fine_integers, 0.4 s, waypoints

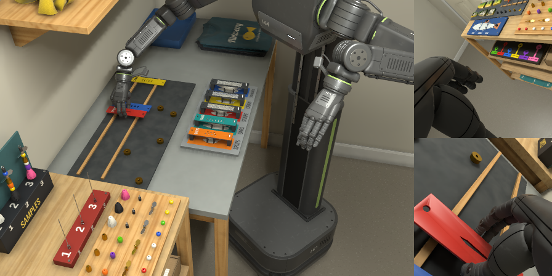R 516 -397 860, 1 1 -100, 78 63 2, 33, tips 13 14 105, 20 60 106, 6 60 106, -8 34 48, -18 35 43. L 381 389 1221, 0 0 -100, -99 -17 0, 81, tips 13 10 103, 18 -89 104, 3 -90 105, -11 -90 102, -24 -88 86. Base. Camera 1077 913 1963, -43 -60 -67, -80 60 -2
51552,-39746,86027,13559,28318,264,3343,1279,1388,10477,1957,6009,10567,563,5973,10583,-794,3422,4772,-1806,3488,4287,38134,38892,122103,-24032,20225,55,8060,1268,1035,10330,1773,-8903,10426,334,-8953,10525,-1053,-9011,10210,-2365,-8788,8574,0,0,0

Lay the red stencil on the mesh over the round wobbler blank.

44197,-34380,91138,13498,28429,274,1864,1338,2846,10185,1886,5369,10452,463,5173,10283,-894,3522,4673,-1780,3495,4261,38063,38860,122143,-24022,20214,48,8060,1268,1035,10330,1773,-8903,10426,334,-8953,10525,-1053,-9011,10210,-2365,-8788,8574,3,4,0
